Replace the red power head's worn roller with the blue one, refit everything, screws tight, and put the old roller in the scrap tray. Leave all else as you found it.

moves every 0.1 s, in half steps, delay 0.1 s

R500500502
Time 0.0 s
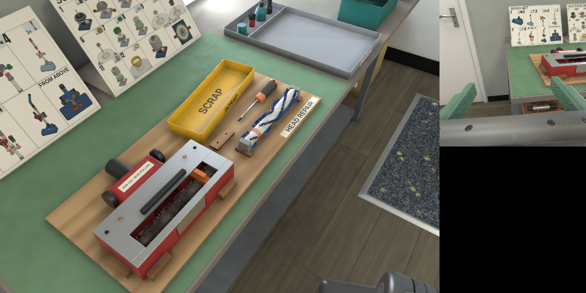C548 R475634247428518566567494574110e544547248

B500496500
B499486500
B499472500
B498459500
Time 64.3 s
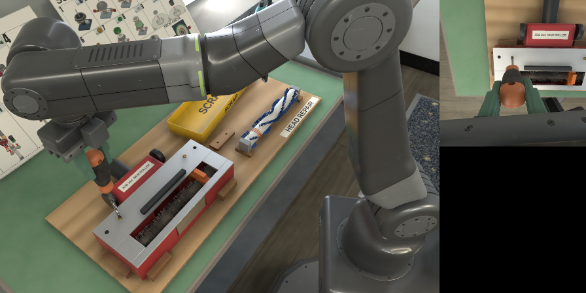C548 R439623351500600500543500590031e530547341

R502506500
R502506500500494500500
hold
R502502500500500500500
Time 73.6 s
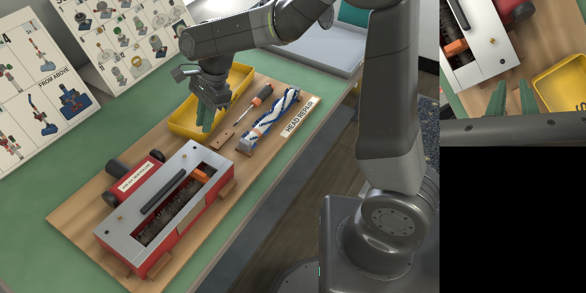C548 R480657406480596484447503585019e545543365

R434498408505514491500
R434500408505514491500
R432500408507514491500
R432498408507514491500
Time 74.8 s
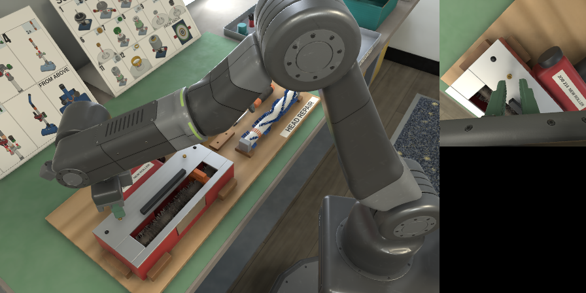C548 R439659351500600500473500596019e519554340

R502498500
hold
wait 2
R504500502
R504500504
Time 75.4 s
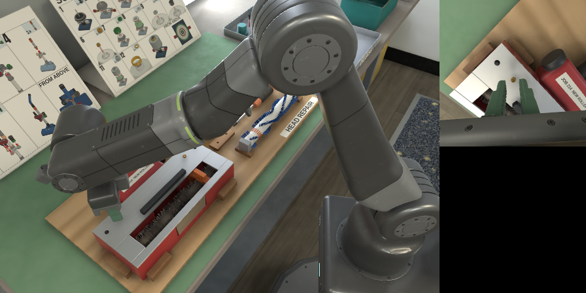C548 R439659350500600500474500597019e518554340

hold
hold
hold
R502512500
R502524500
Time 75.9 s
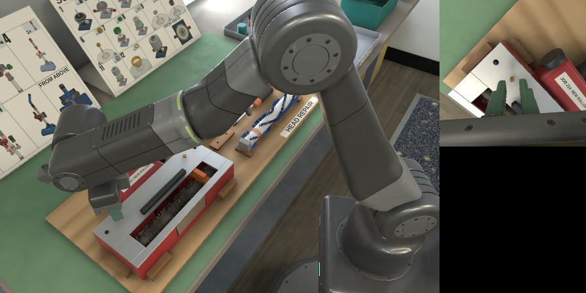C548 R439660351500600500474500597019e518554340

R502526500
R502518500
R502508500
R502502500
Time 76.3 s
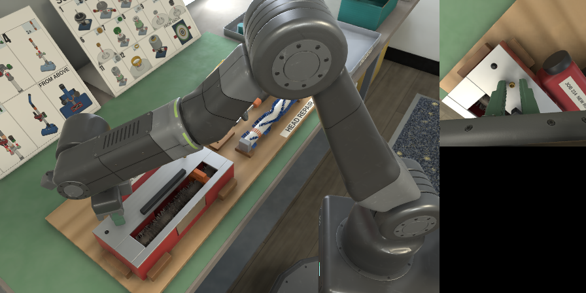C548 R439665351500600500474500597019e516556340

hold
R502498500500500500481
hold
hold
hold
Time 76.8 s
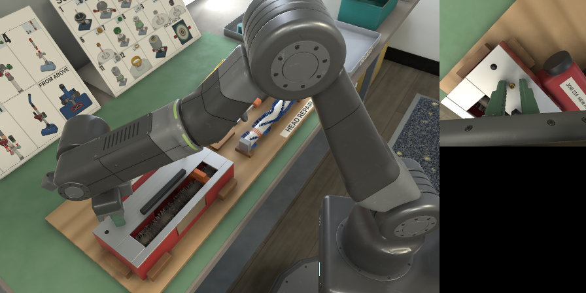C548 R439665351500600500474500597019e516556340

hold
hold
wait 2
R502500500500452500500
R502500500500406500500
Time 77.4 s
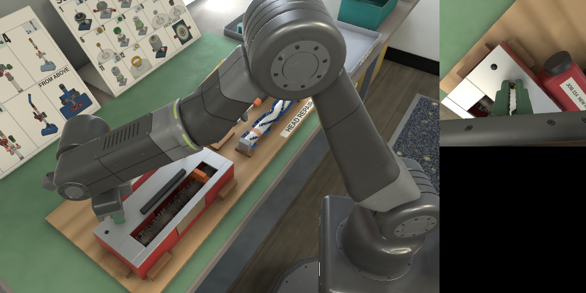C548 R439665351500600500474500597008e516556340

R502498500500390500500
R502498500500388500500
R502498502500388500500
R502498502500388500500
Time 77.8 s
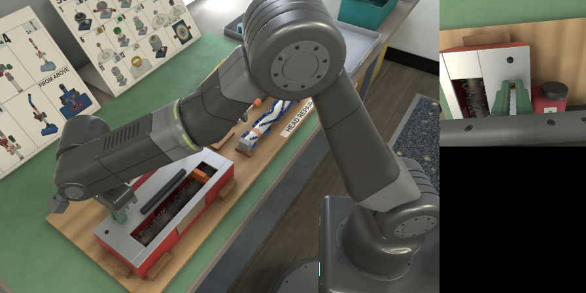C548 R439665351500600500414500551008e516556340

R502498502500388500500
R502498500500388500500
R502498500500390500500
R502498502500390500500
